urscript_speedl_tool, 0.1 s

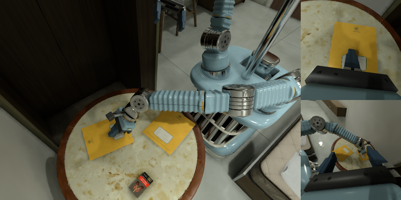R 71 365 620, -5 41 -91, -90 -41 -13, 94. L -159 694 333, -58 78 -22, -36 0 93, 0. Camera 1218, 0 81 59, 100 0 0

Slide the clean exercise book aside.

speedl(in_tool([0.000, 0.000, 0.000, 0.00, 0.00, 0.00]), a=5) # right
rq_move(0) # right
speedl(in_tool([-0.108, 0.176, -0.079, 0.00, -0.06, -0.01]), a=5) # left
rq_move(252) # left
